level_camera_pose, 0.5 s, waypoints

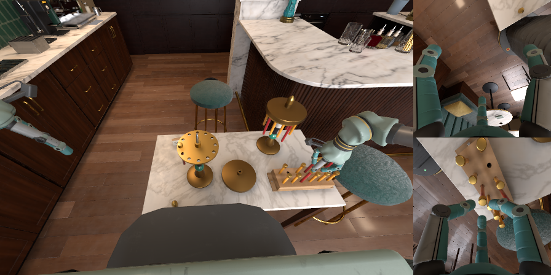R 460 564 318, 0 100 0, 85 0 53, 28, tips 0 -22 146, 19 11 147, -19 11 146. L -417 299 208, 0 100 0, 100 0 6, 142, tips 0 82 147, 71 -41 147, -71 -41 147. Base. Camera 760, 0 76 65, 100 0 0
R615641330500600500585500553028t500500500i500500500m500500500 L396575302500600500600500506142t500500500i500500500m500500500 B500500500

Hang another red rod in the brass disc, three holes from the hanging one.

R615649330500600500585500553002t500508501i491495500m507496500
